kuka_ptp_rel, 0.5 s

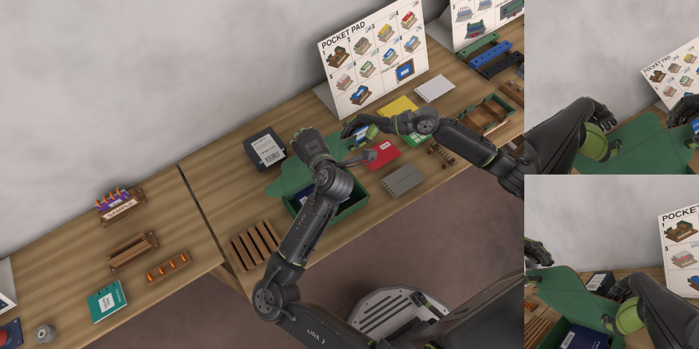R joints 46 31 -37 85 76 -45 38, 611 -71 171, 0 85 -53, 100 4 7, 25, tips 15 27 125, 21 67 125, 4 67 125, -12 67 122, -28 69 109. L joints 69 27 -54 104 27 -77 58, 606 55 277, 42 -21 -89, -90 5 -43, 24, tips 15 -27 124, 21 -67 125, 4 -66 125, -13 -67 121, -28 -69 109. Torso joints 420. Base. Camera 187 324 1070, 46 -12 -88, -49 -86 -15

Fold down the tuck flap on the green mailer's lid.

R: PTP_REL {A1 0.13, A2 -2.25, A3 -1.40, A4 -0.17, A5 -3.31, A6 1.03, A7 2.38}
L: PTP_REL {A1 -1.21, A2 0.70, A3 -0.70, A4 0.00, A5 -0.49, A6 2.21, A7 -0.58}
SET_torso({t1 2.2})
